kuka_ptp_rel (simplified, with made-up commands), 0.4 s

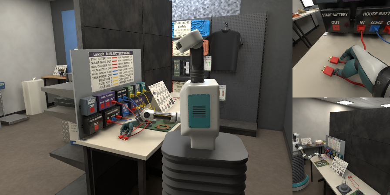R joints -1 48 105 59 -45 41, 498 -361 865, 22 60 -77, 94 -33 1, 23, tips 15 21 125, 15 74 125, 7 43 74, -10 40 66, -21 39 60. Torso joints 334. Base. Camera 17 1017 1453, 22 -95 -21, -98 -22 -2

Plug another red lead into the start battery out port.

PTP_REL {A1 3.33, A2 -4.29, A3 -0.86, A4 -3.10, A5 -3.59, A6 -0.75}
GRIP(24.4)
SET_thumb({thumb_x 0.2, thumb_y -1.0, thumb_z -0.9})
